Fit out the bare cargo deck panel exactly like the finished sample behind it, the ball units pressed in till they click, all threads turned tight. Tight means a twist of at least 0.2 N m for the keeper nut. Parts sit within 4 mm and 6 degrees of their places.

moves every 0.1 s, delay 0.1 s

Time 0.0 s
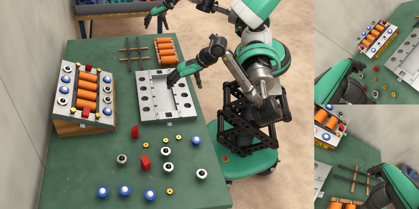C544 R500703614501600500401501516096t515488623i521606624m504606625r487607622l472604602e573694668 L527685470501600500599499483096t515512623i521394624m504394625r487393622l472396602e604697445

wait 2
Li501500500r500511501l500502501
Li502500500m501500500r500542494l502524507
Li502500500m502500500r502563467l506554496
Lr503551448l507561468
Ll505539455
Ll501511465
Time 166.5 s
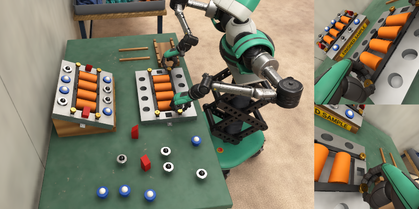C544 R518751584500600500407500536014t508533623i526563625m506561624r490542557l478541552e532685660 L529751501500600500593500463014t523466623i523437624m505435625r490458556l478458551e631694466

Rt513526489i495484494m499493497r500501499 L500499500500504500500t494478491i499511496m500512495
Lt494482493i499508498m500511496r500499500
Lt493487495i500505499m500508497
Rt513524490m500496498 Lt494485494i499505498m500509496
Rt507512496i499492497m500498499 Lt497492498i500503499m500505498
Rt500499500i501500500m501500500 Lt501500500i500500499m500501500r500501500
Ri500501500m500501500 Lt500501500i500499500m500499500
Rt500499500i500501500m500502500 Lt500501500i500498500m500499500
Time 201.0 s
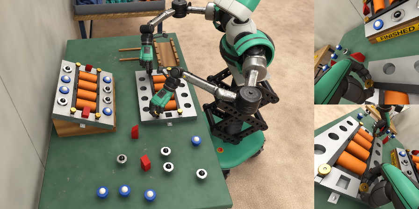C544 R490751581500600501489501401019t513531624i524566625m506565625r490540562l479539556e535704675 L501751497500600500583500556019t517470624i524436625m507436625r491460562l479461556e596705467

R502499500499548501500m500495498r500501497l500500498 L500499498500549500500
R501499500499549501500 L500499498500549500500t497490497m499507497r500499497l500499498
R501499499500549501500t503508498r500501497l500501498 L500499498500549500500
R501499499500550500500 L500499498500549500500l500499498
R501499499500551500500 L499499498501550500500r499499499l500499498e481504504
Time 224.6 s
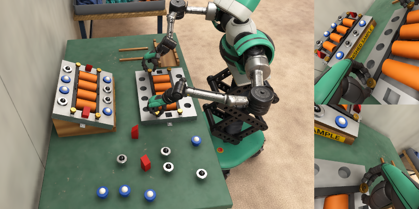C544 R491751580500600500409500541026t509527624i525568626m506567625r490542558l478541552e530695654 L500751495499600500591501457016t509467622i523430625m505442621r490459557l478458551e604702465

Rt504500501r500498503l501498503 Li500503500
R500499501500487500500r500498503l501498503 L503500506501487498500t500499500
R499498499500468500500r500499503 L502499505501468498500i500502500m502498502
R500497500500454500500t501500500l500500502e507496538 L502499503500454499500
R501498500500450501500r500500502 L502500502500450500500
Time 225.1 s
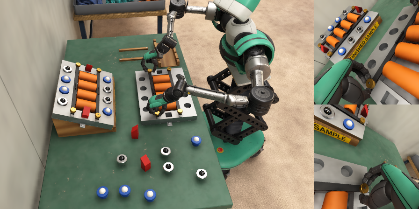C544 R490751580501600500403501523027t515526625i524568626m506568625r490539563l479538557e531695659 L501751496500600500597500475018t508469622i523433625m506438623r490459557l478458551e605702465

R501500501500457501500r500500502 L501501501500456501500m500503499
R501501500500467500500t500502500i500498500m500499500r500501502l500501501 L500502500500465500500t505502501i501500500m500498501r500501504l501502504
R500500500500480500500t500506500i500494500m500495500 L500502500500478500500t507504502i501504500m499498501r500501509l501503508
R500500500499491500500
Rt500505500i500495500m500495500 Lt504502501i500504500
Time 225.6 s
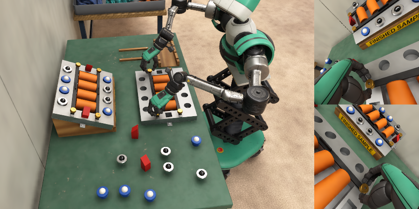C544 R490751580500600501409500459024t515528625i524565626m506567625r490540566l479539559e534696673 L501751497500600500592500539022t511471623i524434625m507435625r491460561l479460555e600703466

Rt501508498i499496499m500497499r500500499 L501500500t501492498i499502499m500503499
Rt502520493i498491497m500492496r500500497l500501498 Lt502484496i498507498m500507498r500499498l500499498
Rt503530487i497486494m500486493l501500497 Lt501486497i499506498m500506498r500500497l501500497
R500500500500509500500t503530487i497485494r500500497l501501497e498495494 L500500500500508500500t502486497i499508498m500506498l501500497
R500499501500520500500t503530487i497484494m499484493r500500497l501501498 L500500500500520500500t502484495i499510497m499507497r500500497l501500498
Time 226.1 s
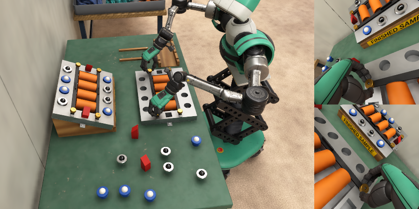C544 R490751580500600500410500457018t516531624i524563626m506565625r491540564l479540558e535696674 L501751497500600500591500541019t515470624i524436625m506436624r490459564l479461557e600703466

R500499501500528500500t503529488l500500498 L500500501500529500500t502481494i498511497m499508497r500500497l500500498
R499499501500531500500t503522492i498488496m499487495r499500497l500500498 L500500501500531500500l500500498
R499499503500532500500t506525491i498487496m499486494l500500498 L501500502500531500500t499480493i498513496m500508497r499500497l500500498
R499499504500532500500t510528489i498487495m499484493r500500497l500501498e494497473 L501500502500531500500t497478492i498515495m501508497l500499498
R500499504501532500500t512530488i497487495m499482492r500501497l500501498 L501500503500532500500t495476491i498517494m501509496r500499497l500499498
